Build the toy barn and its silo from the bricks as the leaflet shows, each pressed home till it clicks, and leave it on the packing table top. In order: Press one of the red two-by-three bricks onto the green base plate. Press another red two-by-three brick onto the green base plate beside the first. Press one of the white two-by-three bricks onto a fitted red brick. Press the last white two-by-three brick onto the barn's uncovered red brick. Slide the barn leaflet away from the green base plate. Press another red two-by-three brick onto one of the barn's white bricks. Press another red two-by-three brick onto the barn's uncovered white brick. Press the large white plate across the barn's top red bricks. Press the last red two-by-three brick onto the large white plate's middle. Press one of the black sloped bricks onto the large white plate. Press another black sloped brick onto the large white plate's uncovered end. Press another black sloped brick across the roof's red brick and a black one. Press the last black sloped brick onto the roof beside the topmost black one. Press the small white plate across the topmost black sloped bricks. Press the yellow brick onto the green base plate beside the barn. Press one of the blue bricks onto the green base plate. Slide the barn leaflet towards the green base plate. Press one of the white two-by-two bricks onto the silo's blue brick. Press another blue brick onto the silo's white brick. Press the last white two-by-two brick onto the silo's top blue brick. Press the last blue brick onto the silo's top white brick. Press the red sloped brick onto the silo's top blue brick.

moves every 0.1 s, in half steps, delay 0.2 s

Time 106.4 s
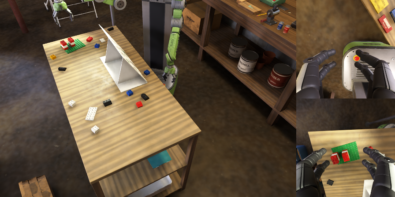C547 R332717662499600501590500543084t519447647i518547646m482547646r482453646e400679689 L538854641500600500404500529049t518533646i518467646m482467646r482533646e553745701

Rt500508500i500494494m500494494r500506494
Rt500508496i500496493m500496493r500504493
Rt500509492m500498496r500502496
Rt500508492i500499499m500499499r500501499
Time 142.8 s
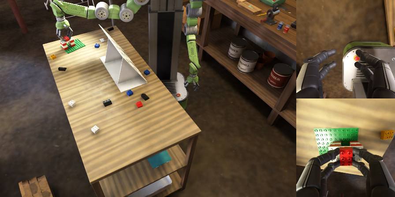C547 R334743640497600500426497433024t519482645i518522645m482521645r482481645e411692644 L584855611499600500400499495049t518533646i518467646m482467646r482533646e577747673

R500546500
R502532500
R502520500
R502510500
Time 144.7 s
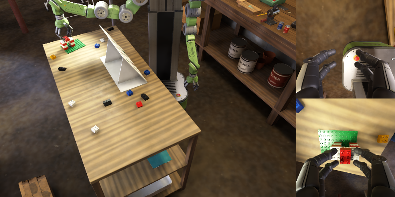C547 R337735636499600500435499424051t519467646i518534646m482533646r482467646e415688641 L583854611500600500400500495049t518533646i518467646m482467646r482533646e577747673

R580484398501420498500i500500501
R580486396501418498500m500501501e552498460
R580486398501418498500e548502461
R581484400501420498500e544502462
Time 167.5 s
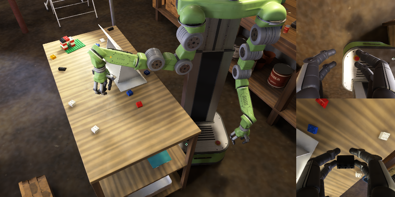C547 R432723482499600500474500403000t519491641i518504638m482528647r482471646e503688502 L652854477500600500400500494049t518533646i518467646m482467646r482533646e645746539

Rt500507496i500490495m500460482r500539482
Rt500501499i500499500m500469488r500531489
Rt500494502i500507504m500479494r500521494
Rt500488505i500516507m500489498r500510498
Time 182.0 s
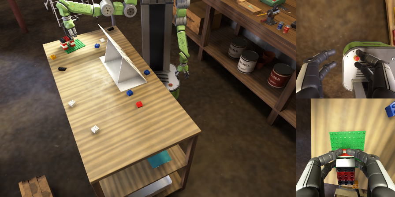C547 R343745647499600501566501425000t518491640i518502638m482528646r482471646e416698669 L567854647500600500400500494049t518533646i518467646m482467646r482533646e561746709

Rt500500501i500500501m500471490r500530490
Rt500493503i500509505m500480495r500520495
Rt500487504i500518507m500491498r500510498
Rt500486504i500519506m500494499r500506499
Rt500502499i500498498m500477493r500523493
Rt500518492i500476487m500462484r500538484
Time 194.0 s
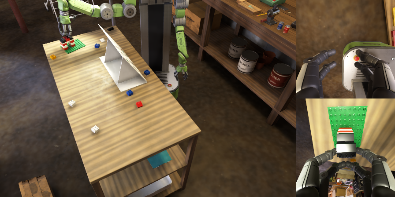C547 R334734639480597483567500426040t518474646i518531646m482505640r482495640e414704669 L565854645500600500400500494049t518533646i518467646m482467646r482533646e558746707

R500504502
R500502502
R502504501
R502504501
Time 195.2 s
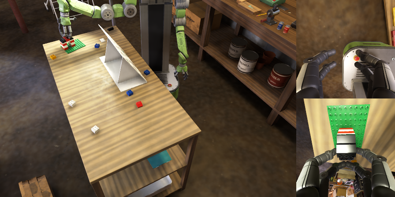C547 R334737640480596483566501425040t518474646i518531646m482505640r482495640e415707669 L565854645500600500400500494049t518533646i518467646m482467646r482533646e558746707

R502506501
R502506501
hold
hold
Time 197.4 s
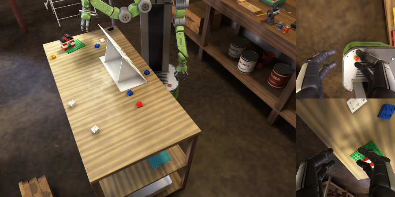C547 R375740678476597509481504402061t518462647i518539647m482537647r482462647e452719681 L565854645500600500400500494049t518533646i518467646m482467646r482533646e558747708

R590524581506556507500e595522508
R588524581504556509500
R588524581505556511500
R585526578505554511500
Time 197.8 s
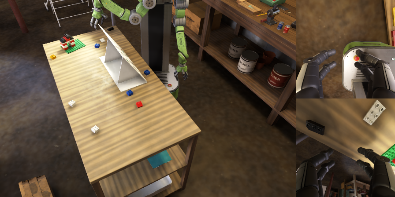C547 R391745694476595520447504416061t518462647i518538647m482538647r482462647e472725682 L565854646500600500400500494049t518533646i518467646m482467646r482533646e558747708

R569528563504544509500
R550528543504532507500
R526518522503516503500
R508506508
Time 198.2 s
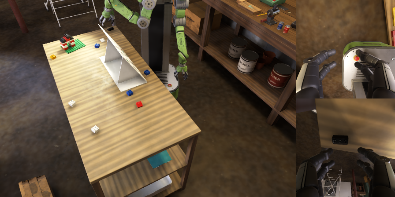C547 R407750708476592530421499438061t518462647i518538647m482538647r482462647e486732677 L565854645500600500400500494049t518533646i518467646m482467646r482533646e558747708

R500502502500502500500
hold
hold
hold
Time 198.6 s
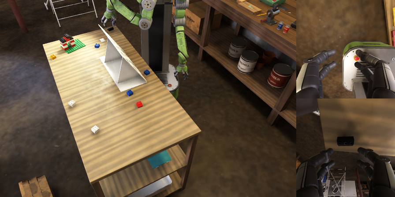C547 R407751709476592531421499439061t518462647i518538647m482538647r482462647e487732677 L565854645500600500400500494049t518533646i518467646m482467646r482533646e558747708

hold
hold
R498502500
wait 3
R502514500
R502530500
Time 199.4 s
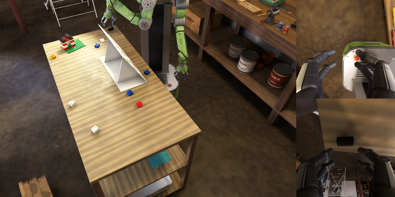C547 R407751709476592531421499439061t518462647i518538647m482538647r482462647e487732677 L565854645500600500400500494049t518533646i518467646m482467646r482533646e558747708

R500536500
R500532500
R500518500
hold
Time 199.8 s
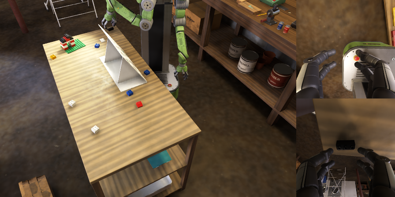C547 R407757708476592531421500439061t518462647i518538647m482538647r482462647e490735677 L565854645500600500400500494049t518533646i518467646m482467646r482533646e558747708

R500500500
hold
Rt500503500i500497500m500497500r500503500
Rt500509500i500492500m500492500r500508500
Rt500512500i500488500m500488500r500512500
Rt500512500i500488500m500488500r500512500
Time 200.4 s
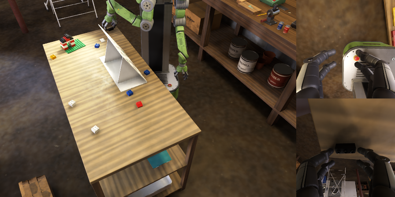C547 R407759708476592531421499439051t518467647i518534647m482533647r482466647e490735677 L565854645500600500400500494049t518533646i518467646m482467646r482533646e558747708

Rt500513500i500487500m500488500r500512500
Rt500500499i500500499m500488500r500513500
Rt500507497i500490497m500494498r500507498
Rt500518493i500472490m500481491r500519491
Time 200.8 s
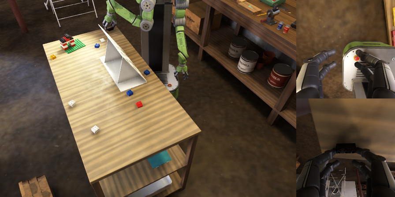C547 R408759708476592531421499439043t518472648i518532648m482521647r482479647e490735677 L565854645500600500400500494049t518533646i518467646m482467646r482533646e558747708

Rt500530488i500459482m500470483r500530483
Rt500532487i500455479m500470483r500530483
R500494500t500533486i500455479m500480489r500520489
R492468494500494498500
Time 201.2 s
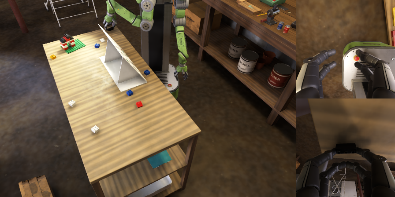C547 R407759708476592531421499439041t518473646i518530646m482505639r482495640e490735677 L565854645500600500400500494049t518533646i518467646m482467646r482533646e558747708

R479444482499488496500
R450446457498472492500
R424460432495456489500
R413468421493448489500
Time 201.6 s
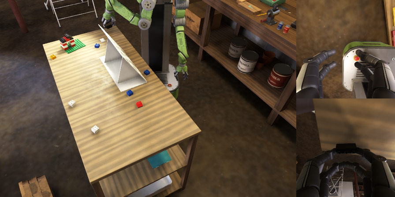C547 R400749701476594526431502428040t518474646i518530647m482505640r482495640e482731680 L565854645500600500400500494049t518533646i518467646m482467646r482533646e558747708

R410468417494446491500
R410468417495446495500e414466501
R410468417493446498500e416462494 Le501492494
R410468417493444498500
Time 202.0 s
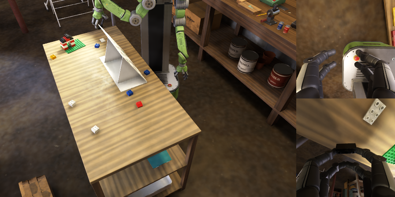C547 R383743685475596514460503408040t518474646i518530647m482505640r482495640e463724682 L565854645500600500400500494049t518533646i518467646m482467646r482533646e558747708

R410468417494444499500
R410468419493446504500
R410468419493446506500
R410468417494444508500
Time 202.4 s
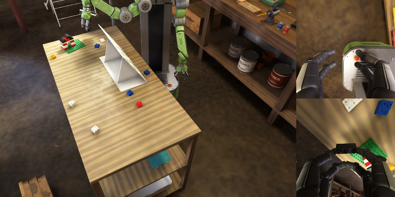C547 R363736667474597500500500400040t518474646i518530647m482505640r482495640e443717679 L565854645500600500400500494049t518533646i518467646m482467646r482533646e558746707

R410466419494444510500
R410466419495446512500
R410470419495448514500
R415482424495450514500
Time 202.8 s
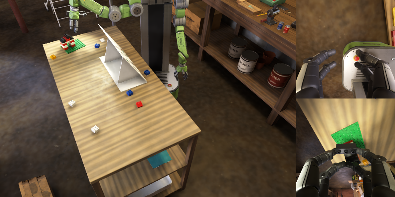C547 R343729648473595486540498409040t518474646i518530647m482505640r482495640e424710673 L565854645500600500400500494049t518533646i518467646m482467646r482533646e558746707

R428498433495456514500
R456526461495474512500
R485548487
R498536500
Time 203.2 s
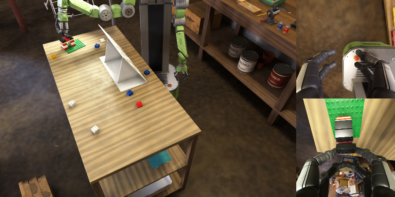C547 R328730634472593475566500425040t518474646i518530647m482505640r482495640e411708668 L565854645500600500400500494049t518533646i518467646m482467646r482533646e558746707

R502512501499500502500
hold
hold
R500498502
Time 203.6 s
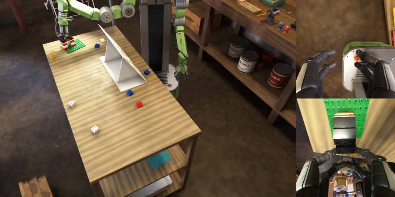C547 R328735634471592474566500425040t518474646i518530647m482505640r482495640e413711668 L565854645500600500400500494049t518533646i518467646m482467646r482533646e558746707

hold
R500496502
R503494503
hold
hold
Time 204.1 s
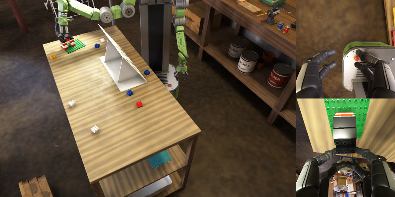C547 R328734634471592474566500425040t518474646i518530647m482505640r482495640e413711668 L565854645500600500400500494049t518533646i518467646m482467646r482533646e558746707

hold
R503502503501500498500
R503504505
R503502505
R503502503
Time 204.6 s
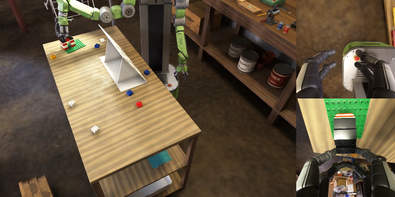C547 R328735635472593475566500425040t518474646i518530647m482505640r482495640e412711669 L565854645500600500400500494049t518533646i518467646m482467646r482533646e558746707

R502502501
R502506501
R500508502
R500512502
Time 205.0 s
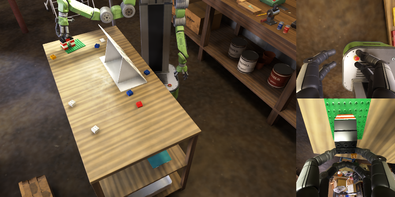C547 R328736635472592475566500425040t518474646i518530646m482505640r482495640e413712669 L565854645500600500400500494049t518533646i518467646m482467646r482533646e558746707

R502522500
R502532500
R500532500
hold
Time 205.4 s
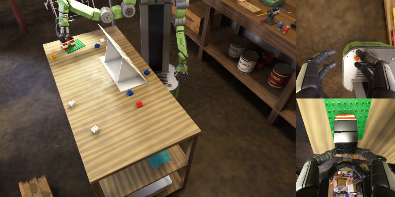C547 R328737635471592474566500425040t517474646i518530646m482505640r482495640e413713669 L565854646500600500400500494049t518533646i518467646m482467646r482533646e558746707

R500516500
R500506500
R500506500
hold
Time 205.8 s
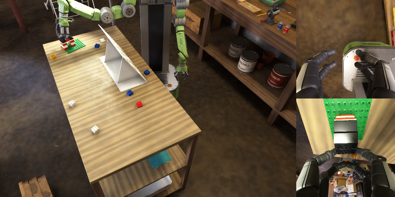C547 R328737635472593475566499425040t518474646i518530646m482505640r482495640e413712669 L565854645500600500400500494049t518533646i518467646m482467646r482533646e558746707

R502506501
hold
Rt501525491i500464487m500485492r500515492
R502502500t500509498i500487498m500495498r500505498
R502498500t500499500i500500501m500501500r500499500
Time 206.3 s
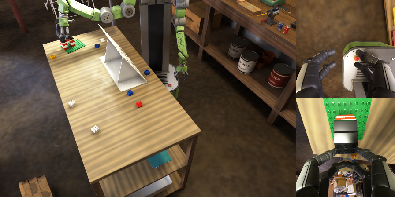C547 R328737635472592475566500425040t518474646i518530646m482505640r482495640e413712669 L565854645500600500400500494049t518533646i518467646m482467646r482533646e558746707

Rt500499500i500501500
Rt500499500i500501500m500501500r500499500
R500498502t500499500i500502500m500502500r500498500
R502494501t500495500i500505500m500508502r500492502
R502476501t500488499i500511499m500523504r500477504
